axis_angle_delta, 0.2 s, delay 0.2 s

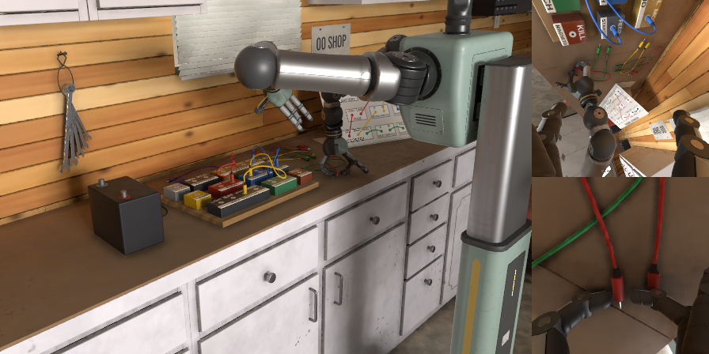R 531 -129 2, -7 -8 -99, -71 -69 11, 19, tips 0 -19 129, 23 99 132, 0 18 131, -23 103 129. L 574 117 290, 38 -67 -64, 89 9 44, 126, tips 0 76 145, 23 -102 129, 0 -74 147, -23 -102 129. Base. Camera -611 1358 658, 67 -66 -33, -70 -71 -2

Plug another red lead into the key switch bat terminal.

right position: 0.0 -0.1 -0.3; gripper: 0.0; thumb: 0.0 1.0 -0.5; index: 0.0 -0.6 0.5; middle: 0.0 -1.5 -0.8; ring: 0.0 -0.8 0.7
left position: 0.0 0.0 0.0; rotation: 0.26 -0.80 -0.54 0.1; thumb: 0.0 -0.1 0.0; index: 0.0 0.0 0.0; middle: 0.0 0.0 0.0; ring: 0.0 0.0 0.1
base: 0.0 0.0 0.0
